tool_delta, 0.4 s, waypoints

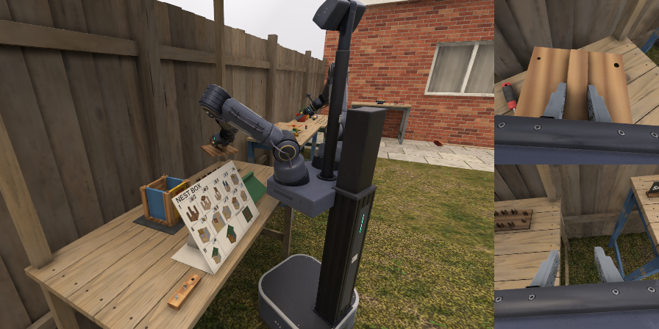R 369 272 1685, -69 64 34, 44 0 90, 50. L -163 370 1304, -38 63 68, 87 -1 49, 29. Base. Camera 641, 0 35 94, 100 0 0

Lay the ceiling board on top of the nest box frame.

R500501500 L530457436516497489471 B500500500
